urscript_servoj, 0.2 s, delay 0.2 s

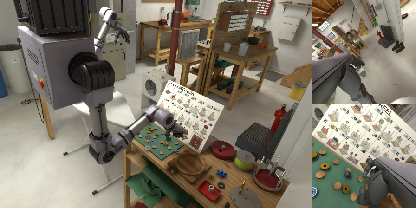R joints -5 -1 115 -1 -74 0, 447 -267 59, 0 0 -100, 100 0 0, 12, tips 16 27 109, 23 65 109, 5 43 74, -11 40 66, -27 38 60. L joints 53 27 97 28 -112 3, 592 424 415, 0 0 -100, -100 0 0, 96, tips 15 12 123, 26 -105 124, 5 -106 125, -16 -106 122, -40 -102 103. Torso joints 803. Base. Camera -269 -820 805, 61 60 -51, 73 -68 7
servoj([-0.0789, -0.0161, 2.0145, -0.0139, -1.2872, -0.0068]) # right
rq_move(223) # right
set_thumb([0.016, 0.027, 0.109]) # right
set_index([0.023, 0.065, 0.109]) # right
set_middle([0.005, 0.043, 0.074]) # right
set_ring([-0.011, 0.040, 0.066]) # right
set_little([-0.027, 0.038, 0.060]) # right
servoj([0.9237, 0.4742, 1.6887, 0.4936, -1.9531, 0.0583]) # left
rq_move(0) # left
set_thumb([0.015, 0.012, 0.123]) # left
set_index([0.026, -0.105, 0.124]) # left
set_middle([0.005, -0.106, 0.125]) # left
set_ring([-0.016, -0.106, 0.122]) # left
set_little([-0.040, -0.102, 0.103]) # left
set_torso([0.803])
set_base([0.000, 0.000, 0.0000])

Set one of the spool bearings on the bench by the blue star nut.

servoj([-0.0784, -0.0237, 2.0131, -0.0170, -1.2862, -0.0092]) # right
rq_move(224) # right
set_thumb([0.016, 0.027, 0.108]) # right
set_index([0.022, 0.065, 0.109]) # right
servoj([0.9270, 0.4762, 1.6850, 0.4927, -1.9530, 0.0542]) # left
set_base([0.002, -0.061, 0.0015])
